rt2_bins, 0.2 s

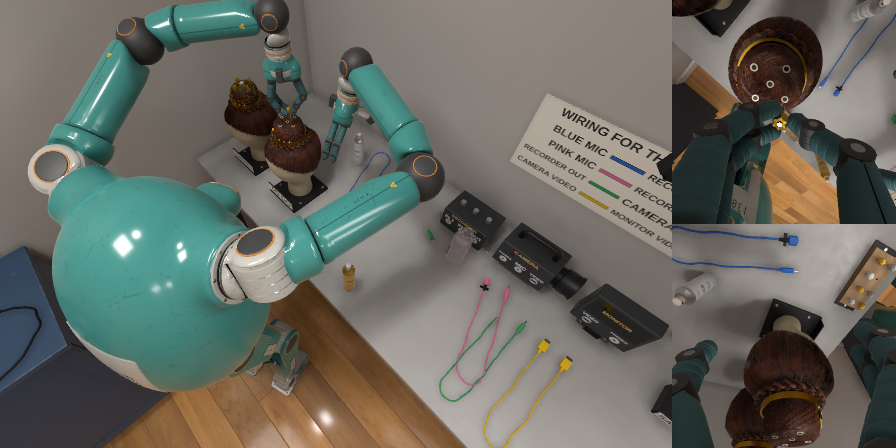R 496 -148 281, -1 20 -98, -100 -6 0, 122, tips 0 -70 145, 12 69 146, -12 70 146. L 473 -14 362, 0 0 -100, 39 -92 0, 4, tips 0 11 146, 12 -11 147, -12 -10 146. Base. Camera -142 -478 948, 48 27 -84, 44 -90 -4

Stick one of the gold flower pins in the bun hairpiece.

0 128 128 128 128 128 128 8 128 128 128 128 128 128 128 128 128 128 127 126 132 128 128 255 128 128 128 128 129 127 128 128 128 128 128 128
